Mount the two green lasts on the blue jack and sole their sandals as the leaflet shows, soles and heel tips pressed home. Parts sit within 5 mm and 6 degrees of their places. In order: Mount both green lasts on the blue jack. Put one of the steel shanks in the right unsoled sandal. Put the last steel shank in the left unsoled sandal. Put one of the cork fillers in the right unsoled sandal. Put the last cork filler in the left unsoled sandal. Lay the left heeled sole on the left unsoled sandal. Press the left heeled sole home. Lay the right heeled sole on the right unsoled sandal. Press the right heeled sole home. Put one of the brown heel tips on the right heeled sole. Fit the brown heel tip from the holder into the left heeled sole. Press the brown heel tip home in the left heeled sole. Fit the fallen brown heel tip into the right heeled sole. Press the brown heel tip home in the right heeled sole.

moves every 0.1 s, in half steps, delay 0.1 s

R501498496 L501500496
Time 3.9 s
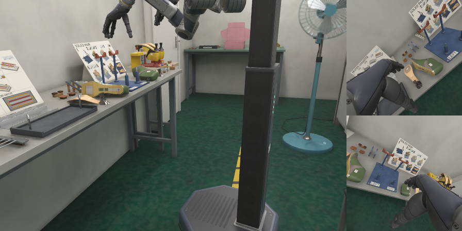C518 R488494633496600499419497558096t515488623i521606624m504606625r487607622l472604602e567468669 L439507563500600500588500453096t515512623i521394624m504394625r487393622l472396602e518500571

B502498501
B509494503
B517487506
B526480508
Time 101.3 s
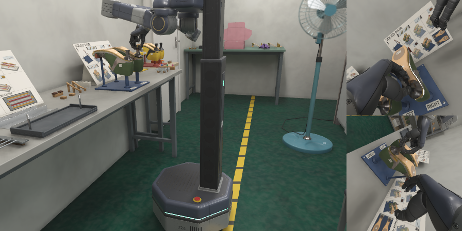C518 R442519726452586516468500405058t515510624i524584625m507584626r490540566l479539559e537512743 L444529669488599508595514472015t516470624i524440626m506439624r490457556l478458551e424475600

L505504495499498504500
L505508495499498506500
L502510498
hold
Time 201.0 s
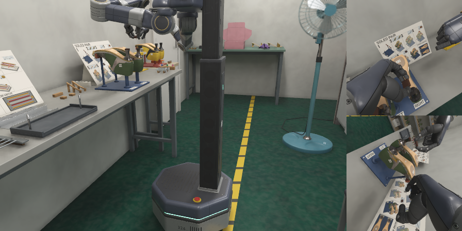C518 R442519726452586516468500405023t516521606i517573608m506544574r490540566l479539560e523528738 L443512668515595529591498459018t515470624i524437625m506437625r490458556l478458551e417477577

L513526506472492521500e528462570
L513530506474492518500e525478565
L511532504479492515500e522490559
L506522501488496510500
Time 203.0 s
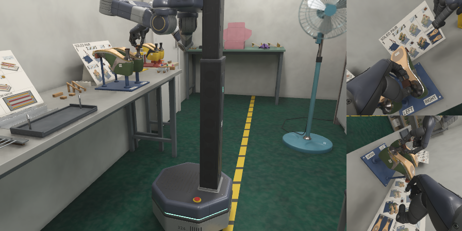C518 R442519726452586516468500405023t516521606i517573608m506544574r490540566l479539560e523529738 L445525669498600507594504467018t516471624i524438625m506438624r490457556l478458551e423472596

L503502496t500501500i500499500m500499500
L503498496t500502500i500498500m500498500
L503490496t500503500i500497500m500497500
L503484496
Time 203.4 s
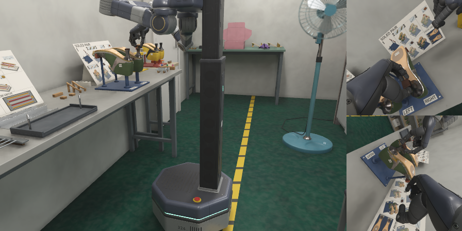C518 R442519726452586516468500405023t516521606i517573608m506544574r490540566l479539560e523529738 L445525669498600506594504467022t515473624i524436625m506436624r490457556l478458551e423472596

L501480496t500501500i500498500m500499500
L500480498i500497500m500499501r500500503l500501501
L500486498m500498501r500502506l501502505e503490496
Lr500501504l501503505
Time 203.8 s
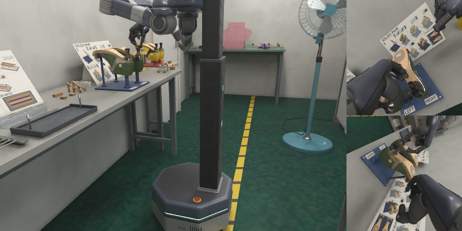C518 R442519726452586516468500405023t516521606i517573608m506544574r490540566l479539560e523528738 L445521669498600506594504467026t515475624i524433625m506434624r490457557l478458551e423470595

Lr500502505l501501505
Ll500500504
Lm501499500r500502503
Lr500500502
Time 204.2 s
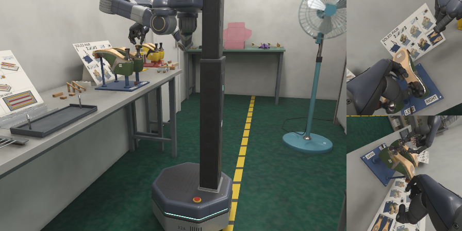C518 R442519726452586516468500405023t516521606i517573608m506544574r490540566l479539560e523529738 L445521669498600506594504467028t515475624i524431625m506432625r490459563l479461557e424469595

L503500496r500500502l500500501
L503500494
hold
L501498496
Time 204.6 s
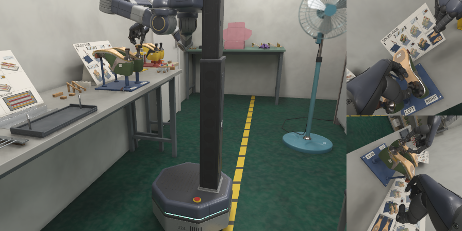C518 R442519726452586516468500405023t516521606i517573608m506544574r490540566l479539560e523529738 L445521669498600506594504467028t515475624i524431625m507431625r490460566l478461559e424469595

hold
hold
L497482481502498498500t500506500i500495500m500494500
L493466462504498499500
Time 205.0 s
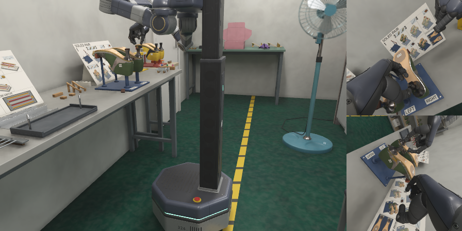C518 R442519726452586516468500405023t516521606i517573608m506544574r490540566l479539560e523529738 L445521669498600506594504467028t515475624i524431625m507431625r490460566l478461559e423469595

L483466434509498497500
L478478411513496496500e477504390
L474492398517494495500e481518371
L474504394517494495500e489534360
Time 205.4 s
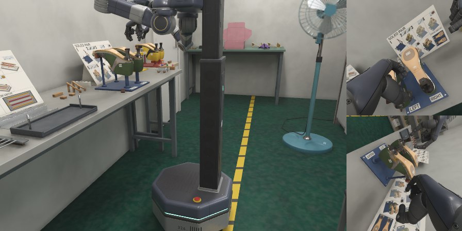C518 R442519726452586516468500405023t516521606i517573608m506544574r490540566l479539560e523529738 L442515657500599513595504469039t515480624i524426625m507425625r490460566l478461559e420469579

L474516396518496493500e502556352
L472526397518496493500e521576347
L473538400517494495500e541592341
L475550404517494495500e569606342
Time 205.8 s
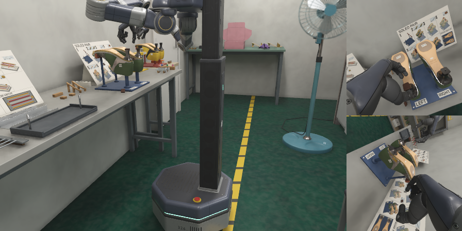C518 R442519726452586516468500405023t516521606i517573608m506544574r490540566l479539560e523529738 L436518635504596526596503473040t515481624i524426625m507425625r490460566l478461559e421480547

L476560410517494495500e600624349
L476568416518494493500e636630366
L479576425519494493500e670626392
L481584434519492495500e688612424
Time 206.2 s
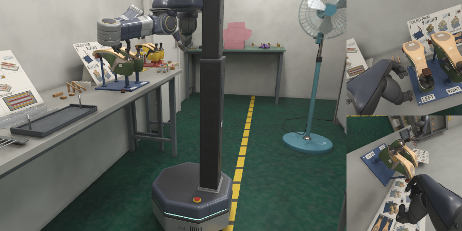C518 R442519725452586516468500405023t516521606i517573608m506544574r490540566l479539560e523529738 L430530616507592539597502477040t515481624i524426625m507425625r490460566l478461559e442506514

L485590448517492495500e678592457
L487596461517494495500e657566488
L490598478517494495500e614532496
L494598491515494497500e562500495
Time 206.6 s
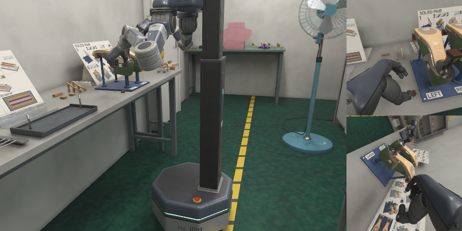C518 R442519725452586516468500405023t516521606i517573608m506544574r490540566l479539560e523528738 L426550605509585553598501482040t515481624i524426625m507425625r490460566l478461559e480526504

L499592506513496496500e519496497
L501584516511496496500e499512504
L504566523507498497500e490524512
L508546524e487528514
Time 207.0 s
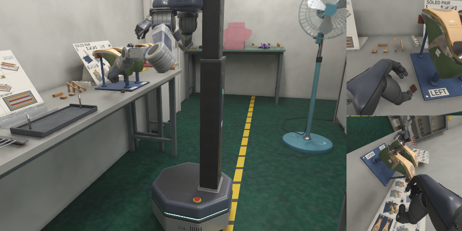C518 R442519726452586516468500405023t516521606i517573608m506544574r490540566l479539560e522529738 L425570607509578561599500485040t515481624i524426625m507425625r490460566l478461559e488528504

L505522515e492520511
Le497508504
hold
L502500498
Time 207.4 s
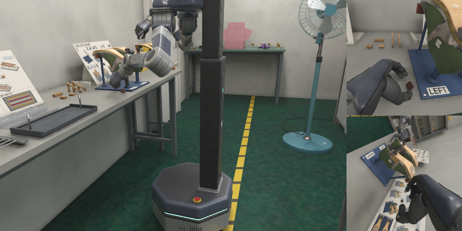C518 R442519726452586516468500405023t516521606i517573608m506544574r490540566l479539560e523528738 L426576610510578562599499485040t515481624i524426625m507425625r490460566l478461559e486532506

hold
L502500500502498500500t500497500i500503500m500503500
L503508505500488500500t500496500i499502500m500501500e521528516
L505518507500478500500t500498500i500502500m500502500e532546528
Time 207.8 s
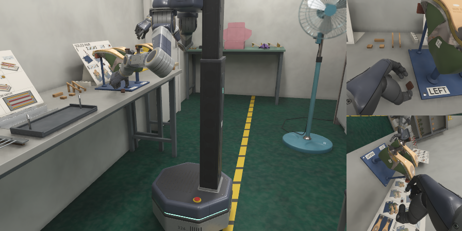C518 R442519726452586516468500405023t516521606i517573608m506544574r490540566l479539560e523529738 L426576610508578562599500487037t515479624i524428625m507427625r490460566l478461559e487532506

L504518509500480500500t500496500i500502500m500502500l501500500e522538524
L503516509500486500500t500490498i500505499m499505499r500500497l501500498e505522517
L501514508500492500500t500498500i500501500m500501500r499500500l501500500e498514512
L503514507500494500500t500504501i500498501m500499501r500500501l500500501e496512509
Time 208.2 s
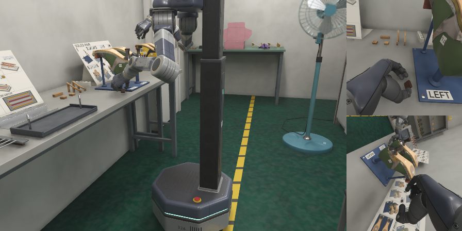C518 R442519726452586516468500405023t516521606i517573608m506544574r490540566l479539560e523528738 L426580613500578563600499500026t515472623i524432625m506430624r490460565l479461558e492540511

L503512505i500497501e493508505
L503512505e489504502
hold
L502502500
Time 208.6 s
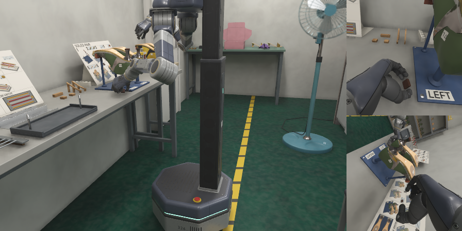C518 R442519726452586516468500405023t516521606i517573608m506544574r490540566l479539560e523529738 L426583614499578563600500502033t515477624i524429626m507429625r490460566l479461560e490541512

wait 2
Lt500494500i500506500m500505500
hold
Lt500494500i500506500m500505500
Lt500495500i500506500m500505500
